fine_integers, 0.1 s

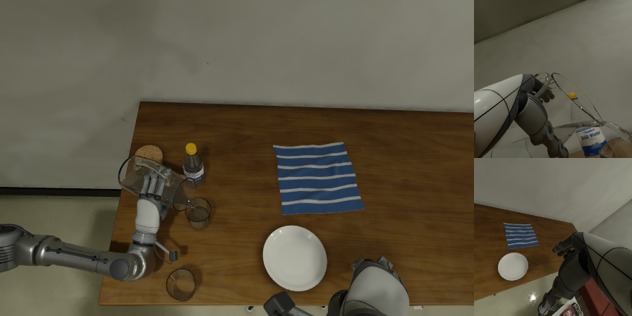R 617 -187 497, 0 0 -100, 100 0 0, 104, tips 9 -10 133, 25 112 135, 7 113 135, -11 113 131. L 631 294 161, 85 45 -29, -17 -29 -94, 98, tips 8 13 132, 23 -101 136, 6 -102 136, -11 -106 132. Camera 450 -99 977, 41 33 -85, 70 -71 6
61731,-18659,49746,-22196,-22206,47,10370,876,-995,13308,2491,11223,13492,654,11267,13535,-1140,11307,13135,63134,29376,16084,-17612,8563,-8567,9788,841,1295,13167,2318,-10059,13578,649,-10166,13592,-1130,-10579,13176

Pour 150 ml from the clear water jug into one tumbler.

61623,-18694,49792,-22202,-22207,21,10370,877,-993,13308,2491,11222,13493,655,11266,13535,-1140,11305,13136,63047,29334,16385,-17412,8715,-8315,8281,941,-2507,13668,2421,-8568,13677,582,-8502,13387,-1136,-10271,13163
